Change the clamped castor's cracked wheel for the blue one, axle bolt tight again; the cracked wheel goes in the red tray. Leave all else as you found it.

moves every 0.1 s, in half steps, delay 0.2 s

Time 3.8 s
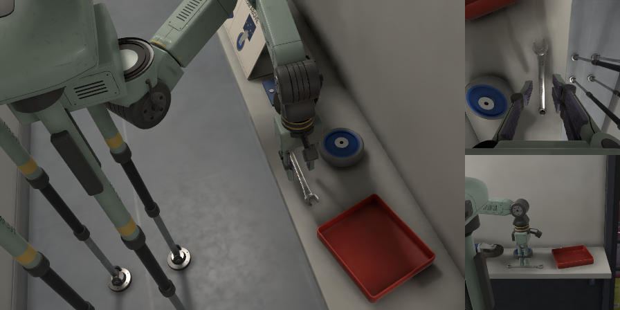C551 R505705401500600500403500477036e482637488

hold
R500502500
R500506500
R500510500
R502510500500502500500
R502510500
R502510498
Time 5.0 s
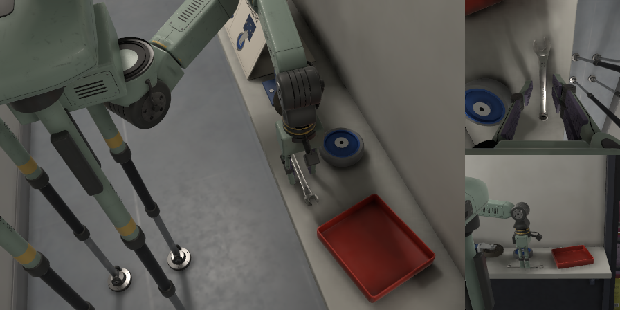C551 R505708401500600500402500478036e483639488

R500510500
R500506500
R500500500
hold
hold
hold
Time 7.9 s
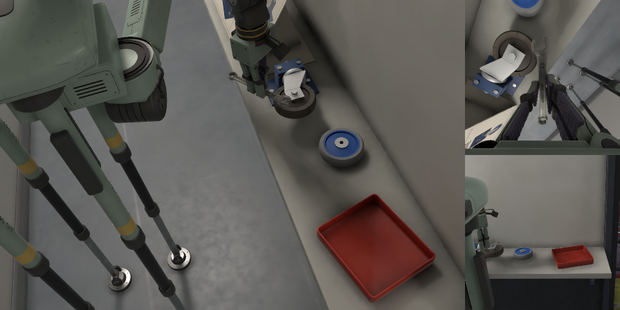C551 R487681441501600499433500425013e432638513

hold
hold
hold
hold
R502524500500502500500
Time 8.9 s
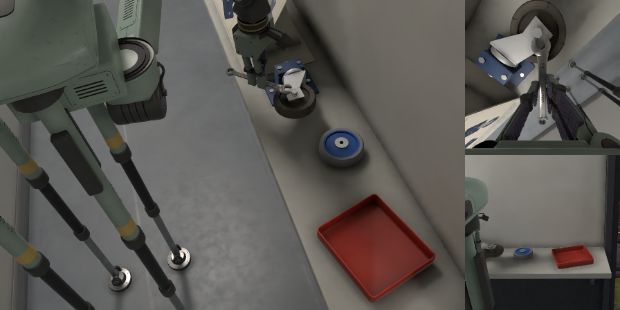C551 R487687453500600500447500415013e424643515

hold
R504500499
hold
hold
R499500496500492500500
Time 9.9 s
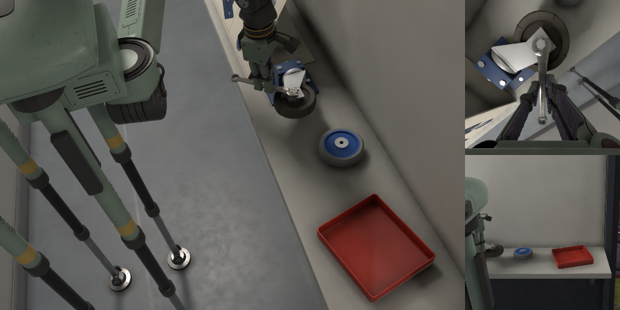C551 R490688451501600501457501410013e428640514

R496500473498458500500
R498500473498458500500e513484492
R499498474498460500500e524504499
R499498476498460500500e532516502
R501500480498468500500e530518504
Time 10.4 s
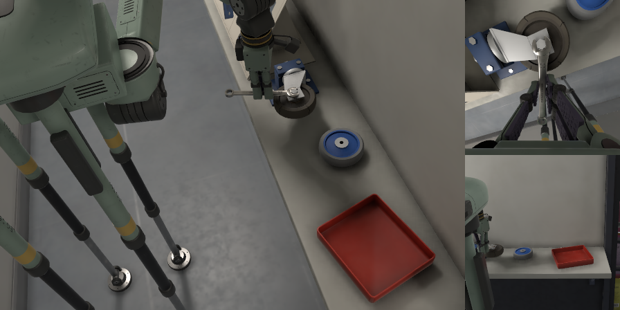C551 R489688444501600501491501400013e428633512

R498500484498476500500e520510501
R484500484498486500500
R470500484
R473498488
hold
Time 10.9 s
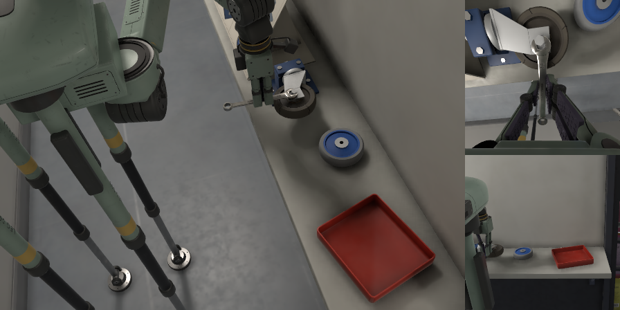C551 R488688440501600500513500401013e433635512

R500500500
hold
R500498500
R499484496500504500500
R500474486500514500500
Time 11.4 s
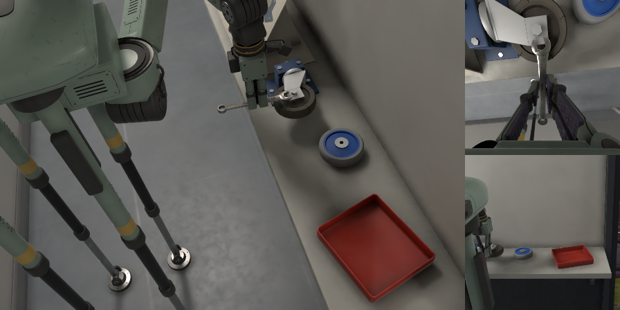C551 R485688439500600500513500401013e432635512

R497478459500540500500
R497492433500568500500
R507500420502582500500
R519502422500582502500
R534514426498584502500
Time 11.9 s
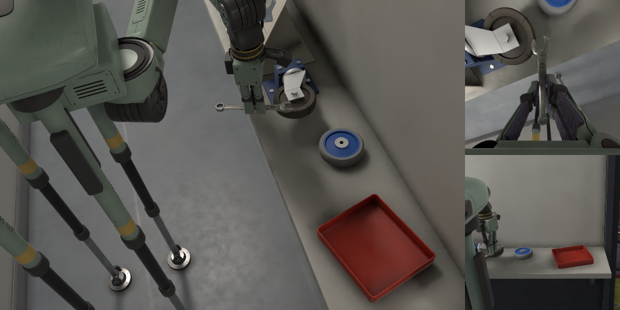C551 R484684429501600500478501402013e442634510

R548532428498584500500
R560556431498582498500
R567574436498580498500e602566449
R569584441498578498500e590572449
R559580449498568498500
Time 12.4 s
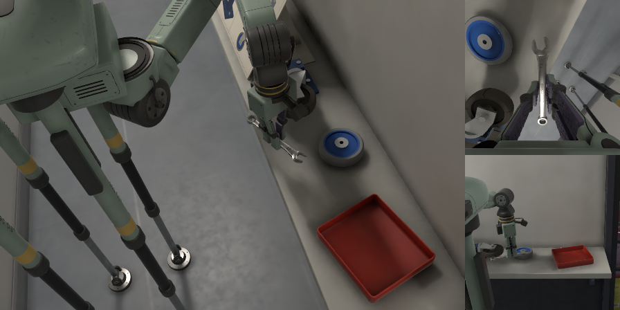C551 R496693410500600500417500443013e472640498

R535566468498542498500
R513548490
R502526500
R500510502500498500515
hold
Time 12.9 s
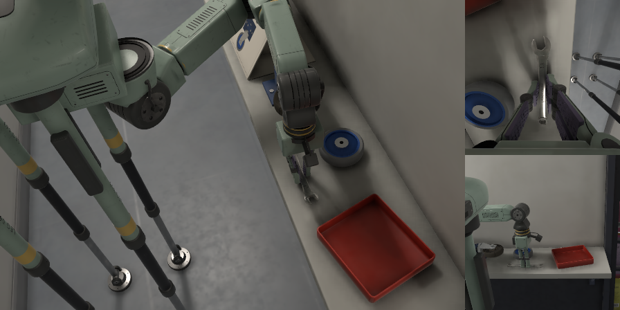C551 R505709401500600500402500481013e487653489

hold
hold
hold
hold
hold
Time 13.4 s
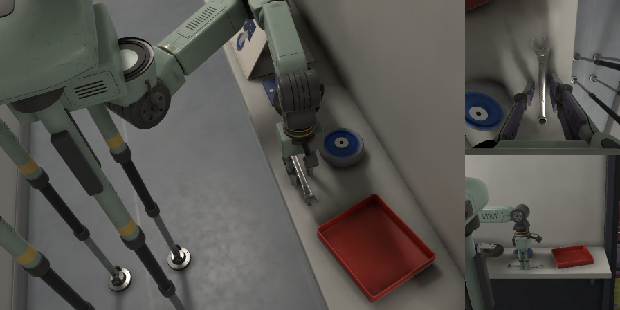C551 R505710401500600500402500480028e487654490

hold
R500484500
R499462506500506500500
R491434523500524500500
R484418542500544500497
R478408558500560500500e444464543
R475408565500568500500e427446545
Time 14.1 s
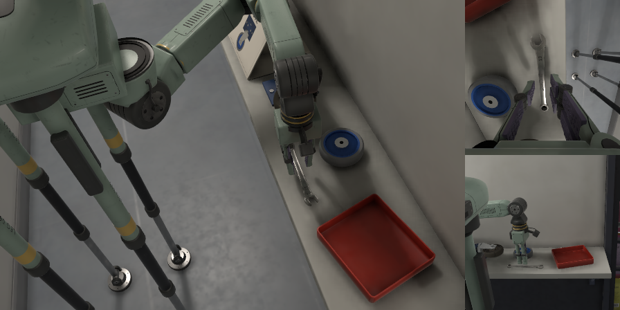C551 R505703403500600500401500487028e485651491

R477420568500570500500e424454542
R480434572502574500500e424470542
R490464575502576502500e424484540
R497484582502578502500e422494540
R505500581502576502500e423496536
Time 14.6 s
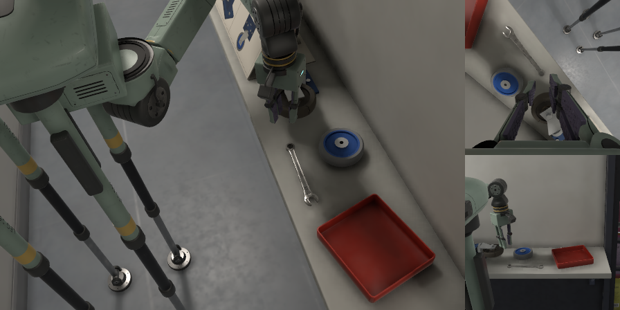C551 R499682419501600499410501544025e467642502

R512506578502572500500e424488528
R531518569502558500500e447490517
R545528553500540500500e485512510
R536538531500522500500
R515538510
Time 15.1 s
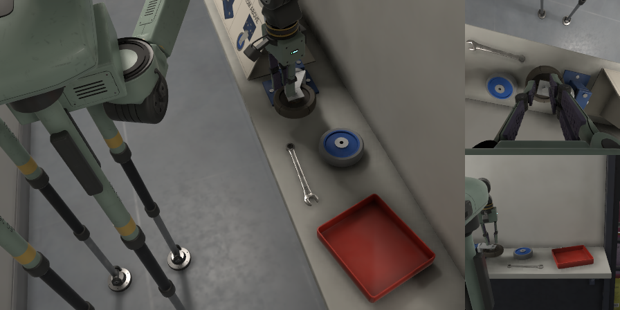C551 R503682441500600500457500590025e449640510

R502524500
R500508498502500500481
R500502500
hold
hold
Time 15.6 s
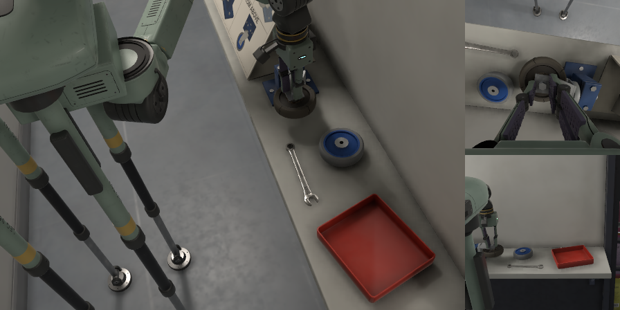C551 R506688443499600500463500593021e449645512

hold
hold
hold
hold
hold
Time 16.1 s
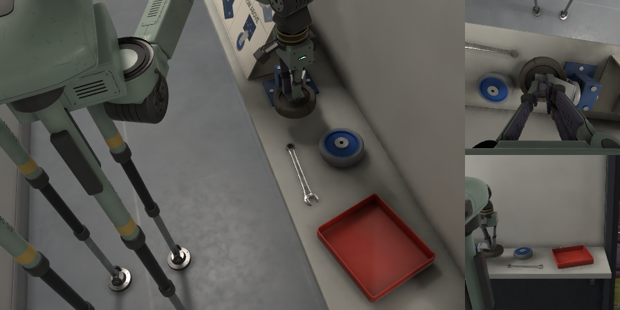C551 R506688443500600500463500593011e449645511

hold
R500498500500476500500
R500498500500450500500
R500498500500422500500
R500498500500400500500
R500498500500386498500e481462491
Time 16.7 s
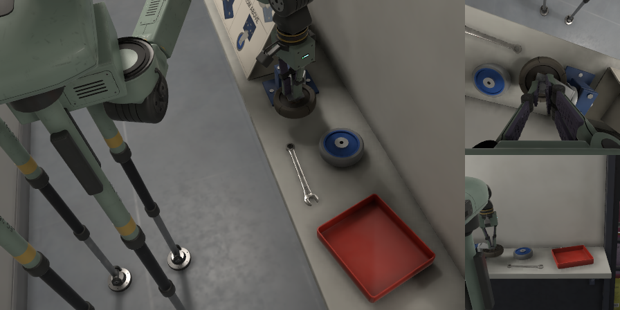C551 R506688443500600500443500582011e448642511

R500498500500388498500e487478494
R500498500500388500500e498498500
R500498500500386500500e498498500
R500498500500386500500e498496500
R500498500500386500500e500500500
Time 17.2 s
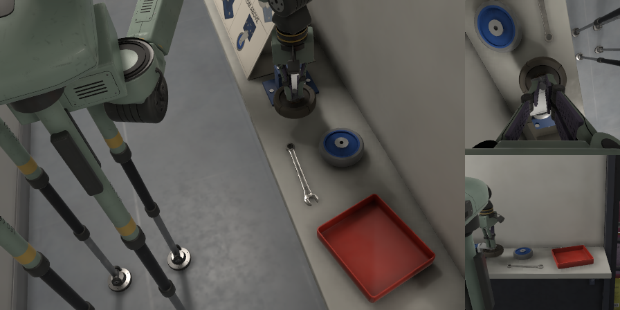C551 R506688444500600500400500496011e445635510

R500498500500388500500e498496500
R500498500500388500500e500502502
R500498500500386500500e498496500
R500498500500386500500e500500500
R500498500500384498500e500502500
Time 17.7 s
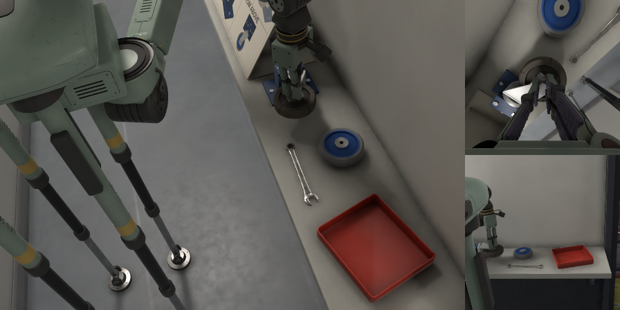C551 R506688444500600500450500413011e445635509

R500498500500386500500e498496500
R500498500500384500500e500498500
R500498500500384500500e498496500
R500498500500384500500e500500500
R500498500500386500500e500500500
